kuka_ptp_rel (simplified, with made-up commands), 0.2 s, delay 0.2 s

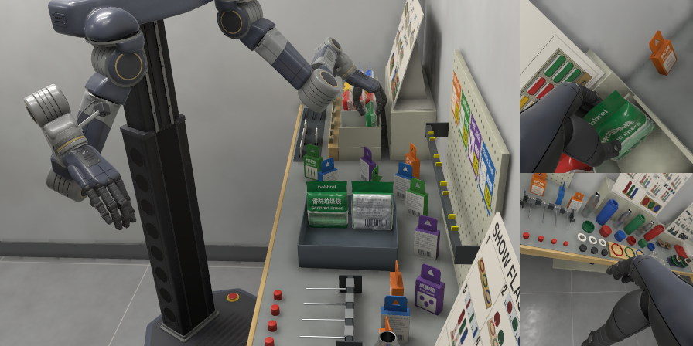R joints 104 37 -41 120 62 -109 -22, 291 -445 1108, 0 -1 -100, 100 0 0, 96, tips 15 -12 123, 21 106 124, 4 106 125, -13 107 122, -28 104 102. L joints 15 50 97 100 -7 -93 -94, 292 550 948, 8 6 -100, -93 -37 -10, 33, tips 15 -23 124, 21 -71 125, 4 -71 125, -12 -71 122, -28 -73 110. Torso joints 696. Base. Camera 1200 -979 1708, -60 64 -48, 76 64 -9

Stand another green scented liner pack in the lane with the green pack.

R: PTP_REL {A1 -0.02, A2 0.08, A3 0.06, A4 0.04, A5 0.08, A6 -0.05, A7 0.09}
L: PTP_REL {A1 1.47, A2 2.89, A3 -5.38, A4 1.42, A5 -5.46, A6 -3.74, A7 2.99}
L: GRIP(33.0)
